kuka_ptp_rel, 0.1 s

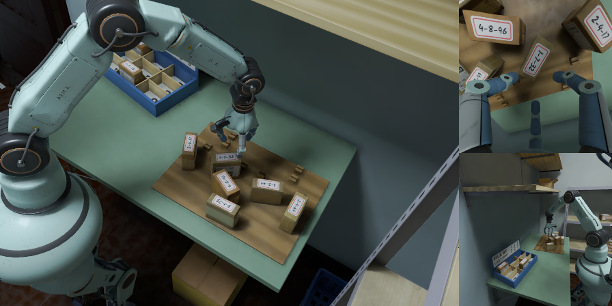R joints 40 32 94 5 50 -82, 404 -343 144, 0 1 -100, 77 63 0, 65, tips 0 -40 146, 35 21 147, -35 20 147. Torso joints 310. Base. Camera -302 -671 1047, 57 28 -78, 53 -85 8

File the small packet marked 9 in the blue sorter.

PTP_REL {A1 2.13, A2 1.59, A3 -2.60, A4 0.23, A5 0.95, A6 1.00}
GRIP(65.2)
